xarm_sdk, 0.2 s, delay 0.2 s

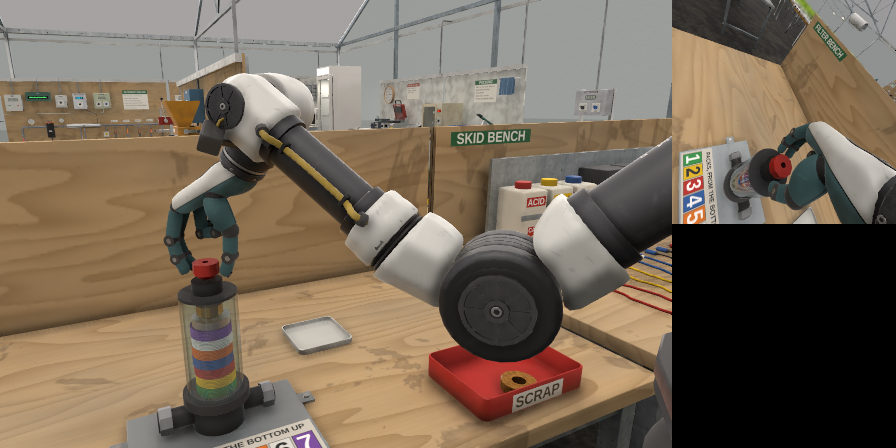R 617 -212 219, 0 -1 -100, 100 6 0, 42, tips 15 18 124, 24 75 125, 6 76 125, -10 40 66, -22 39 59. Base. Camera 227 232 413, 41 -88 -24, -91 -41 -1
arm.set_servo_cartesian([616.9, -211.6, 219.4, 179.9, 0.4, 93.4])
arm.set_gripper_position(373)
arm.move_thumb(14.7, 18.3, 124.0)
arm.move_index(24.1, 75.4, 125.2)
arm.move_middle(6.2, 75.6, 125.1)
arm.move_ring(-9.5, 40.3, 65.5)
arm.move_little(-21.5, 39.0, 58.9)
base.move(0.0, 0.0, 0.0)

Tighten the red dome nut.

arm.set_servo_cartesian([617.5, -212.9, 219.2, 180.0, -0.2, 145.2])
arm.set_gripper_position(319)
arm.move_thumb(14.7, 22.3, 124.0)
arm.move_index(24.1, 70.4, 125.2)
arm.move_middle(6.1, 70.6, 125.1)
arm.move_ring(-9.5, 40.0, 65.0)
arm.move_little(-21.4, 39.1, 59.8)
base.move(-0.2, -0.2, 0.0)
